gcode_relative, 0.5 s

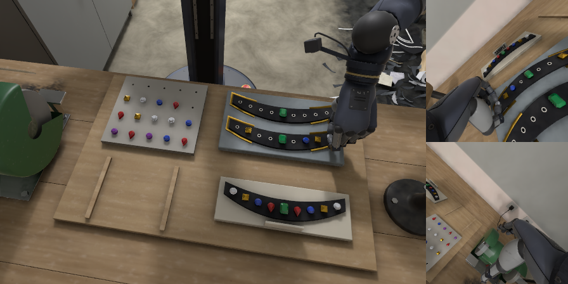R 451 -292 343, 0 0 -100, 100 0 0, 96, tips 15 -12 123, 21 106 124, 4 106 125, -13 107 122, -28 104 102. L 544 286 36, 3 0 -100, -98 18 -3, 2, tips 17 -34 107, 18 -58 108, 7 -44 66, -10 -42 59, -21 -40 54. Camera 863 32 585, -50 0 -87, 0 100 0

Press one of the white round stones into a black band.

T2 G91 G1 X-0.2 Y-0.4 Z-7.1 A0.0 B0.0 C0.0 S0.0
T2 M100 (thumb) 0.7 -4.9 -2.8
T2 M100 (index) 1.0 5.0 -3.2
T2 M100 (middle) 0.0 -0.9 -0.5
T2 M100 (ring) 0.2 0.2 0.4
